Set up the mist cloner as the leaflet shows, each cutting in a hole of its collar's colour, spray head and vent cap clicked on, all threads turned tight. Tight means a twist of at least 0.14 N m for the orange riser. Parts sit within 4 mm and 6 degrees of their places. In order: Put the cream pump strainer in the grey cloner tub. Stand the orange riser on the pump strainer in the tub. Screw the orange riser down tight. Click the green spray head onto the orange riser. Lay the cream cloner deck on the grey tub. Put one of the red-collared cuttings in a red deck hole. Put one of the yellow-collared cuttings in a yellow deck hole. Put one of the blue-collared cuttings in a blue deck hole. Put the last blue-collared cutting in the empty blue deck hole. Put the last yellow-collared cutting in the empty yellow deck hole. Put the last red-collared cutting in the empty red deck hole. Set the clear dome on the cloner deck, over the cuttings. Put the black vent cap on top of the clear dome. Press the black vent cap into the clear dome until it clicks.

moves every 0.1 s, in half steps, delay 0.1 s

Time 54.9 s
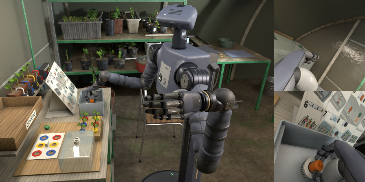C526 R422690601500600500403500524029t514524624i524568626m506568625r490540558l478540552e517665625 L512575389404513523527536589096t515512623i521394624m504394625r487393622l472396602e569657416

R500500500498390501500i499501500r500501505l500499503
R500498500498392501500m500501500r500500504e473430558
R500498500498394501500l500500502
R498498501498394501500r500500502e442466507
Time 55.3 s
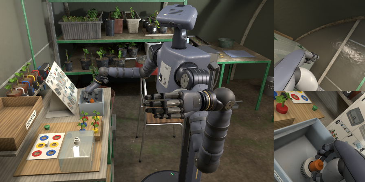C526 R422690601501600501416501446030t514524624i524570626m506569625r490540563l478539556e515650642 L512575390404513523527536589096t515512623i521394624m504394625r487393622l472396602e569657416

R498500501498394501500r500500502
R500500500498390499500i500499500m500499500r500500502l501500502
R500498500498390499500t501505500i500494500m500495500
R499498498498390501500
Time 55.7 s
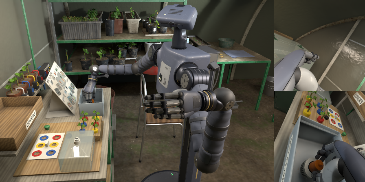C526 R422690601500600501479501402030t514524624i524569626m506570625r490540565l479539558e500644640 L512575390404513523527536589096t515512623i521394624m504394625r487393622l472396602e569657416

R499498498500418500500i500494500m500495500l500500501
R500498500500462500500t500499500i500499500m500495500
Rm500498500
R501500502502500499500t500510498i499494498m500497498r500501499l500500499
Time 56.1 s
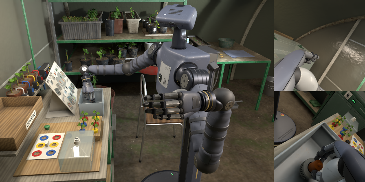C526 R422690601500600500536500407023t516526625i524565626m506564626r490540566l479539560e486641632 L512575389404513523527536589096t515512623i521394624m504394625r487393622l472396602e569657416

Rt501517496i499491497m500494497r500500497l500500497
Rt501515496l501500497
Rt501515496i499491498m499492497r500500497l501501497
R500500500500528500500r500500497l501501497
